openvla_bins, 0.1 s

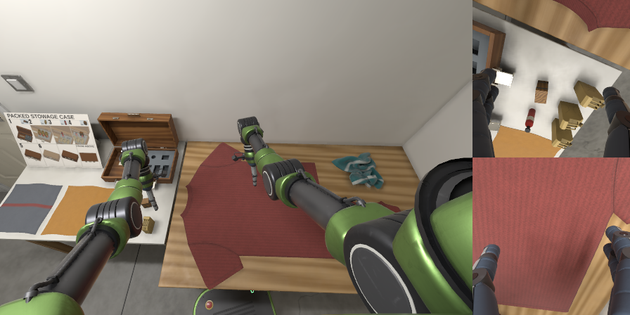R 66 58 1014, 0 57 82, -26 -79 55, 126, tips 0 -75 146, 12 74 147, -12 74 147. L -361 152 948, 0 57 82, 26 79 -55, 126, tips 0 75 145, 12 -74 147, -12 -74 147. Base. Head -15 55. Camera 1011, 0 -57 -82

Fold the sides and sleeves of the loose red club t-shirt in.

128 128 128 128 128 128 255 128 128 128 128 128 128 128 128 128 128 128 128 128 128 128 255 128 128 128 128 128 128 128 128 128 128 128 117 128 128
